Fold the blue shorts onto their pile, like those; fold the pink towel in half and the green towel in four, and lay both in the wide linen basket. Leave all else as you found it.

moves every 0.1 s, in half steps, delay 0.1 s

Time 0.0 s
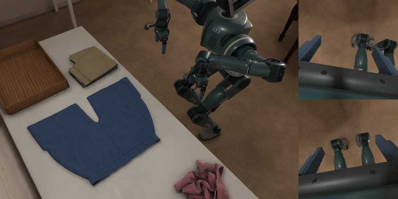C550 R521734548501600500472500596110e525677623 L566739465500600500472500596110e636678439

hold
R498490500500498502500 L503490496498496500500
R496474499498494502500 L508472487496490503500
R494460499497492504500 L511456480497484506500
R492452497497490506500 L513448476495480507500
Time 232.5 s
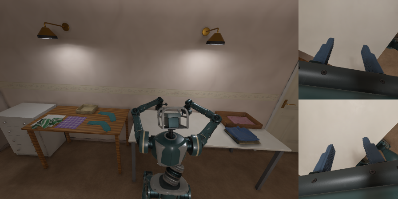C523 R607686556500598520568515428060e656649491 L532686569501597524507524403060e467655523

B493530500
B494529500
B494529500
B494528500
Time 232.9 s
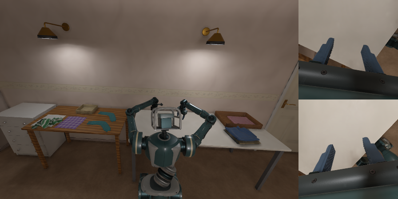C523 R592686553500598521568515428060e640649488 L517685566501597524507524403060e451655520

B494527500
B494526500
B495525500
B495524500
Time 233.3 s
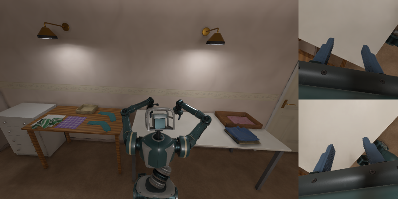C523 R582686552500598521568515428060e631649487 L507686564501597524507524403060e442655519

B495523500
B495521500
B496520500
B496519500
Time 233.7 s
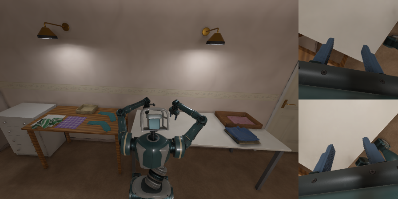C523 R572686550500598521568515428060e621649485 L497686562501597524508524403060e432655517

B496519500
B496518500
B496517500
B497515500
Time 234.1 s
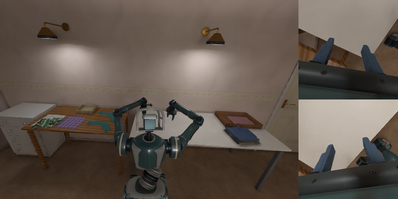C523 R563686548500598521568515428060e612649483 L488686561501597524508524403060e423655515

B497514500
B497513500
B497512500
B498510500
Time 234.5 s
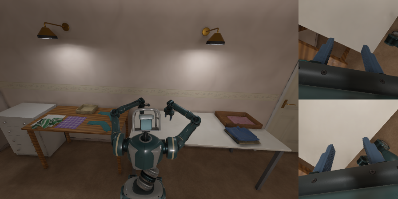C523 R557686547500598521568515428060e606649482 L482686560501597524508524403060e417655514

B498509500
B498508500
B499507500
B499506500
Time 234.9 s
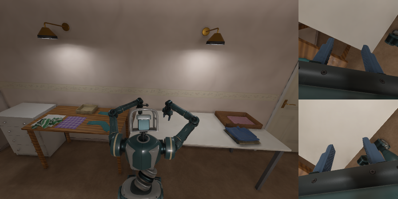C523 R553686547500598521568515428060e602649482 L479686559501597524508524403060e413655514

B499504500
B499503500
hold
hold
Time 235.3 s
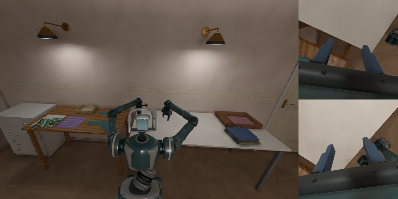C523 R552686546500598521568515428060e601649482 L477685559501597524508524403060e412655514

B500501500
B500502500
B500503500
B500504501
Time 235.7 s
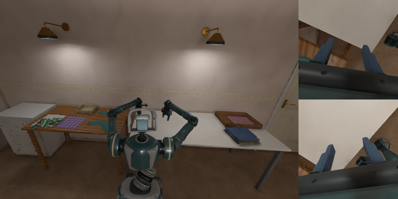C523 R551686547500598521568515428060e601649482 L477686559501597524507524403060e412655514

B500505500
B501506500
B501507500
R500500500 B500508500
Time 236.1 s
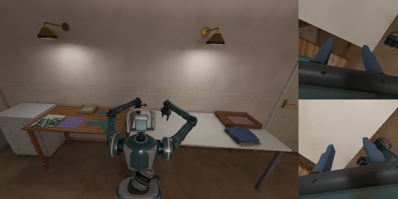C523 R549686547500598521568515428060e598649482 L474685559501597524508524403060e409655514

B500509500
B501510500
B501511500
B501512500
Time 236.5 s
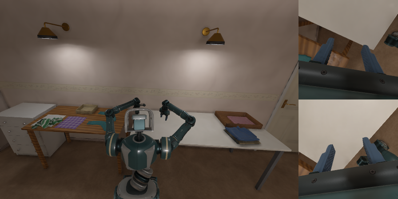C523 R545686547500598521568515428060e594649482 L470686560501597524508524403060e405655514

B500514500
B501515500
B501515500
B501516500
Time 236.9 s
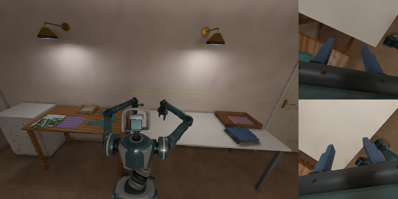C523 R540686548500598521568515428060e589649483 L465686560501597524508524403060e400655515

B501517500
B501519500
B501520500
B501521500
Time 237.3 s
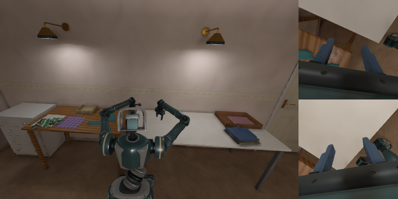C523 R531686549500598521568515428060e580649484 L457686561501597524508524403060e391655516

B501521500
B501522500
B501523500
B501524501
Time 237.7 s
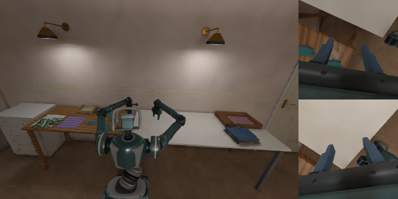C523 R522686549500598521568515428060e571649485 L448686562501597524508524403060e381655517

B502525501
B502526500
B502527500
B501528500
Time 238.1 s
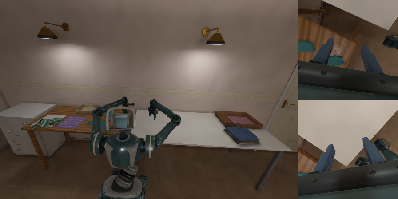C523 R513686551500598521568515429060e562649486 L438686563501597524508524403060e373655517

B501528500
B501529500
B502530500
B502531500
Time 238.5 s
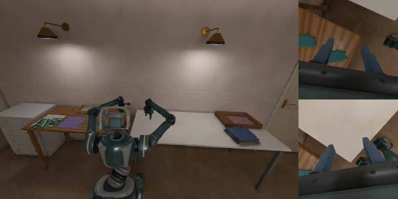C523 R501686552500598521568515429060e550649487 L426686564501597524508524403060e361655518

B502531500
B502532500
B502533500
B502534500
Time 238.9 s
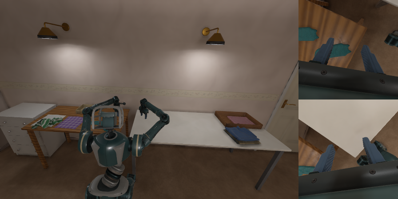C523 R486686553500598521568515429060e534649489 L411686566501597524508524403060e345655520

B502535500
B502535500
B502536500
B502536500
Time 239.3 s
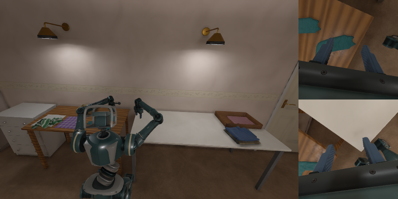C523 R473686555500598521568515429060e523649490 L398686567501597524508524403060e333655521

B502537500
B502537501
B502538501
B502538500
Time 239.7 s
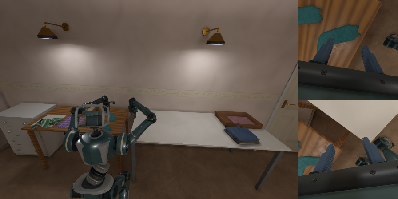C523 R455686556500598521568515429060e503649492 L380686569501597524508524403060e314655523

B502539500
B502539500
B502540500
B502540500
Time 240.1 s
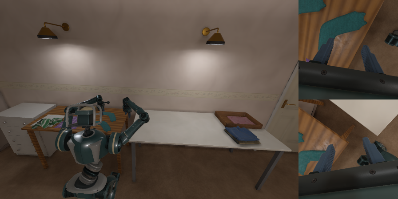C523 R441686558500598521569515429060e490649493 L366686570501597524508524403060e301655524

B502541500
B502541500
B503541500
B503541500
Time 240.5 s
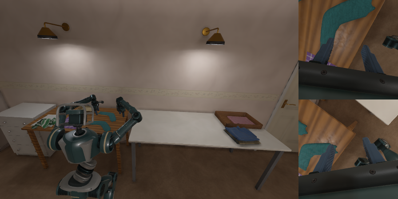C523 R421686560500598521568515429060e469649495 L347686572501597524508524403060e280655527

B502541500
B502542500
B502542501
B502542501
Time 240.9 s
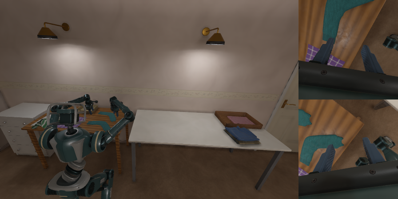C523 R404686561500598521569515429060e451649497 L329685574501597524508524403060e262655528

B502542500
B503543500
B503543500
B503543500
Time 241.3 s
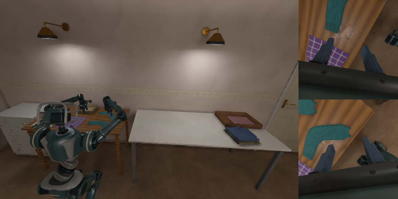C523 R385686563500598521569515429060e433649499 L311686576501597524508524403060e244655530

B502543500
B502543500
B502542500
B502543500
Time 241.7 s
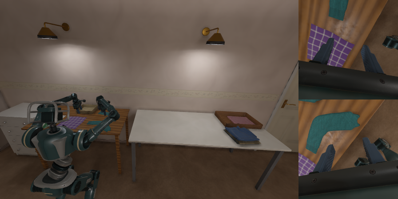C523 R369686565500598521569515429060e419649500 L295686577501597524508524403060e230655531

B502543500
B503543500
B503542500
B502542501
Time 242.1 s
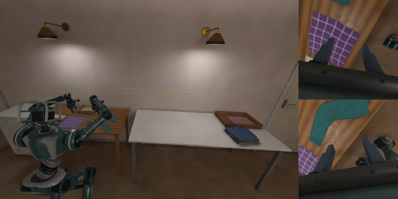C523 R351686566500598521569515429060e401649502 L276685579501597524508524403060e212655533

B502542501
B502542500
B503541500
B502541500
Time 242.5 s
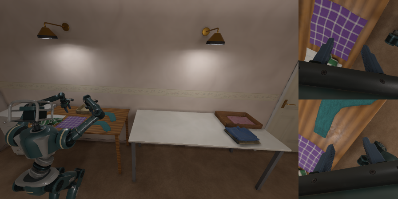C523 R333686568500598521569515429060e383649504 L258686580501597524508524403060e194655535

B502541500
B502541500
B503541500
B503540500
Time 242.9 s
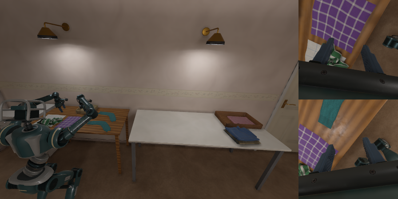C523 R316686570500598521569515429060e366649505 L241685582501597524508524403060e176655536

B502540500
B502539500
B502539500
B502538500
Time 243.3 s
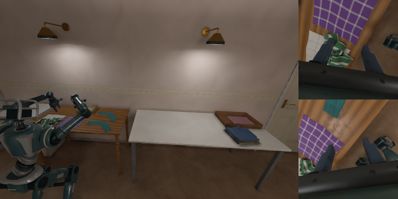C523 R297686572500598521569515429060e345649508 L222685584501597524508524403060e156655538

B502538501
B502537501
B502537500
B502536500
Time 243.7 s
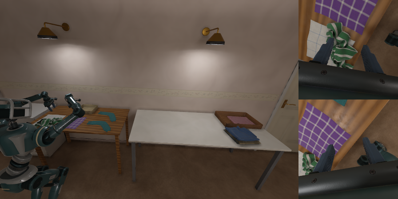C523 R283686573500598521569515429060e333649509 L208686585501597524508524403060e143655539

B502535500
B502535500
B502535500
B502534500
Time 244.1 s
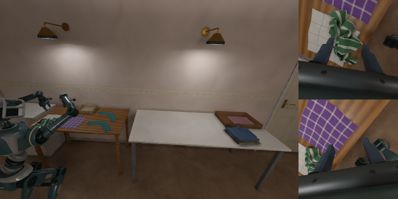C523 R268686575500598521569515429060e318649510 L193686587501597524508524403060e128655541

B502532500
B502532500
B502532500
B501531500
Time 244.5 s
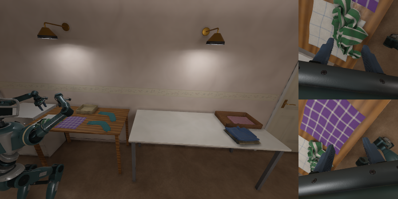C523 R252686576500598521569515429060e300649512 L177686588501597524508524403060e111655542

B501530500
B502529500
B502528500
B502527500
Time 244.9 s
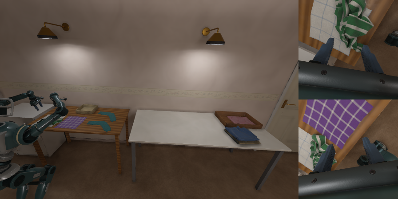C523 R239686577500598521569515429060e288649513 L164685589501597524508524403060e098655544

B501526500
B501526500
B501525501
B501524501
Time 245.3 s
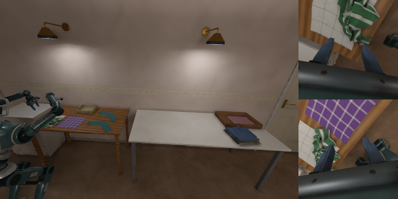C523 R229686578500598521569515429060e279649514 L155686590501597524508524403060e090655544

B501523500
B502522500
B502521500
B501520500
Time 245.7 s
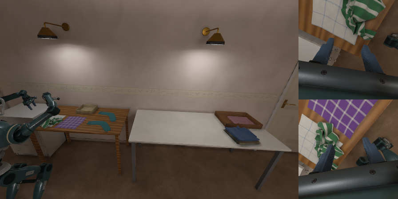C523 R218686579500598521569515429060e267649515 L143685591501597524508524403060e078655545

B501519500
B501519500
B501518500
B501516500
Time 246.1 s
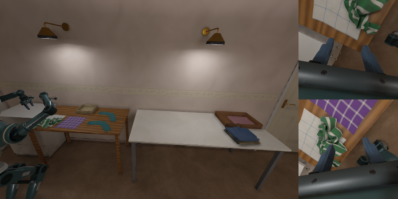C523 R210686580500598521569515429060e259649516 L135686592501597524508524403060e070655546

B501515500
B501514500
B500513500
B500512500
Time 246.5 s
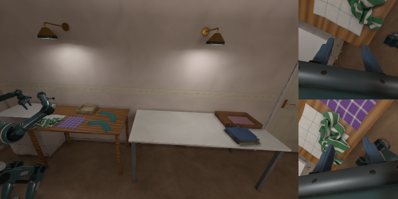C523 R204686581500598521569515429060e254649516 L130686593501597524508524403060e065655547

B501511500
B501510500
B501509500
B500508500
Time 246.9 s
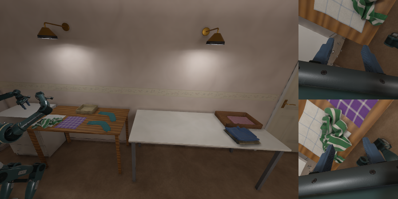C523 R199686581500598520569515429060e249649517 L124686593501597524508524403060e059655547

B500507500
B500506500
B500505500
B500503500
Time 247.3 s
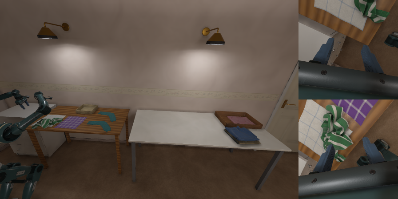C523 R196686581500598521569515429060e246649517 L121686593501597524508524403060e057655547

B500502500
hold
hold
hold
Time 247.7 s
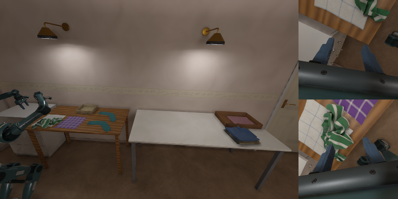C523 R195686581500598521569515429060e246649517 L121686593501597524508524403060e056655547

L505508497499500501491
L509520492497502500500
L516530488494502500500
L520536486494502500500
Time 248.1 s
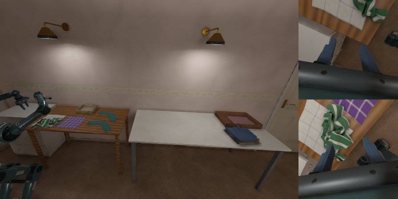C523 R195686581500598521569515429060e246649517 L122688592501597523508523403051e057655548

L525542484494504500500
L527548481492504500500
L530554478490506502500
L533558478490506502500
